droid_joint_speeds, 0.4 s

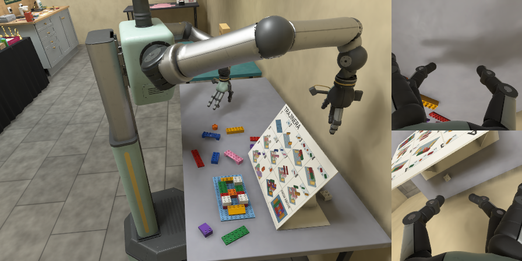R joints 119 42 -129 69 -80 26 56, 613 -429 1051, -1 0 -100, 57 82 0, 45, tips 0 -33 145, 23 102 129, 0 30 146, -23 102 130. L joints 78 49 -99 104 -74 -13 -12, 478 259 818, 0 1 -100, 92 39 0, 76, tips 0 48 145, 23 -102 129, 0 -46 146, -23 -101 131. Torso joints 755. Base. Camera -16 -1015 1558, 19 80 -57, 96 -27 -6

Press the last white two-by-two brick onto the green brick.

[0.01, 0.01, 0.00, 0.02, 0.00, -0.01, 0.01, 0.64, 0.000, 0.000, 0.000, 0.000, 0.000, 0.000, 0.000, 0.000, 0.000, 0.000, 0.000, 0.000, 0.00, 0.01, 0.00, 0.01, 0.00, 0.00, 0.00, 0.40, 0.000, 0.000, 0.000, 0.000, 0.000, 0.000, 0.000, 0.000, 0.000, 0.000, 0.000, 0.000, 0.000, 0.088, -0.009, -0.064]
